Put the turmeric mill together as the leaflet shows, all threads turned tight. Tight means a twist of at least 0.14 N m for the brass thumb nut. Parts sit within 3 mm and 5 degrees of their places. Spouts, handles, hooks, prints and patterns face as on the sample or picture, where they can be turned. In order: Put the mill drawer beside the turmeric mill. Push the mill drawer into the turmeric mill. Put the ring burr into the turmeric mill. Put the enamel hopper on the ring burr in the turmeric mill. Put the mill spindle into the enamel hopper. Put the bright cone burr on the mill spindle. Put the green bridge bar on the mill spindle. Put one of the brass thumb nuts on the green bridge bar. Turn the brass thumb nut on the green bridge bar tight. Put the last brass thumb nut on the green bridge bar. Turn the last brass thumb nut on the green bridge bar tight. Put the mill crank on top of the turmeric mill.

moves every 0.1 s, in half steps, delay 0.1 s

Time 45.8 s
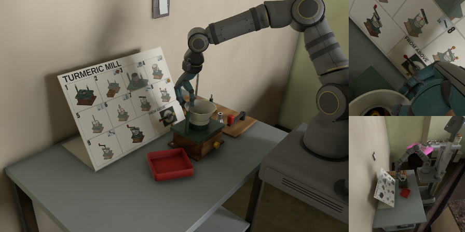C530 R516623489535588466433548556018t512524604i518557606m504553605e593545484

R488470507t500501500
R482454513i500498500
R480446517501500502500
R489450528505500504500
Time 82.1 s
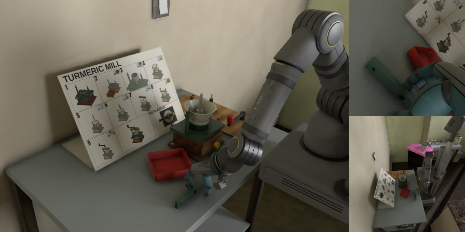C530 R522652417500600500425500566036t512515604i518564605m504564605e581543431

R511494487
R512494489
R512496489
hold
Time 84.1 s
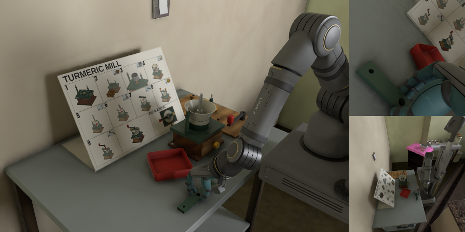C530 R522656417500600500425500566020t513523604i518556605m504556605e579545430

hold
R500492500m500494498
R500478503500502500500
R499458513
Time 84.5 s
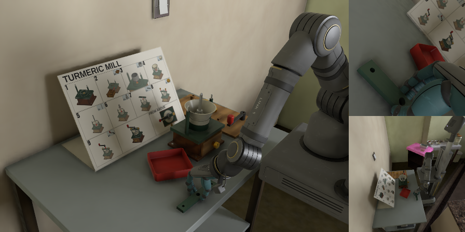C530 R522655418500600500425500566019t513524604i517556605m503555605e579544431

R503440530
R505424554
R509412576
R512402591
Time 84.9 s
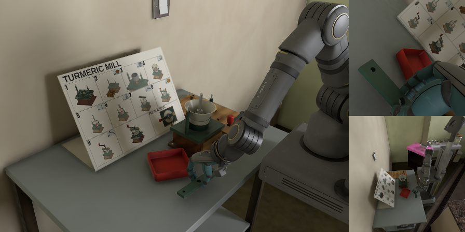C530 R522644425500600500425500566019t513524604i517556605m503555605e587537437

R514398597
R515396598500498500500t500515495i500490497
R514396597
R512396598
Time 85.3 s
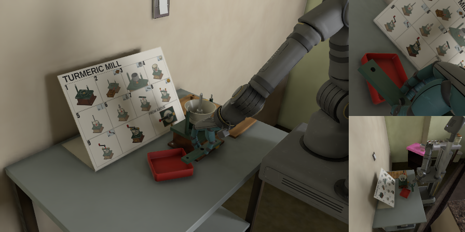C530 R524629439500600500425500566019t513524604i517556605m503555605e599531444

R511396599
R506400602502500499500
R502406608
R499416613
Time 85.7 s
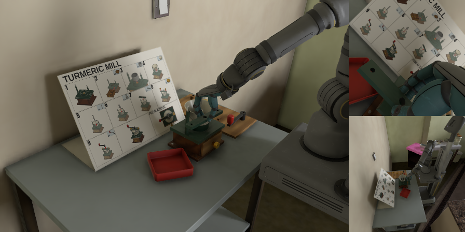C530 R526612456500600499425500566019t512524604i517555605m503556605e615528448

R495430618
R493450609
R493472592
R495488564
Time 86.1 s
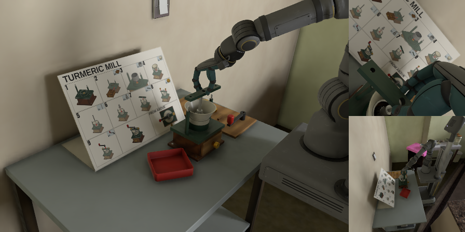C530 R525602475500600499425501566019t512524604i517555605m503556605e620528450

hold
R499498513
hold
hold
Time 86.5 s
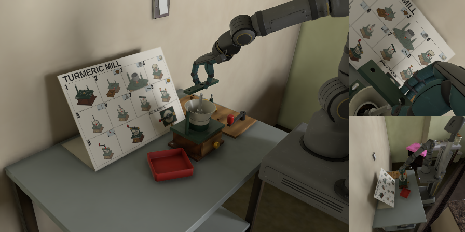C530 R524601482500600500425500566019t512524604i517555605m503556605e618528450

hold
R501512494503498500500
R500524493506496501500
R500530493
R501528494504498499500
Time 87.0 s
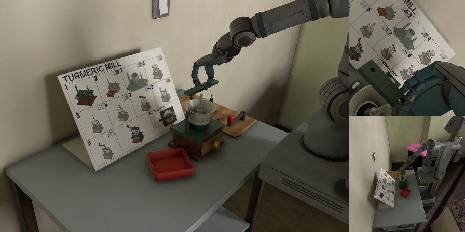C530 R524603481500600502424499565019t512524604i517555605m503556605e617528450

R502526496
R500524497
R500526497
R500528497
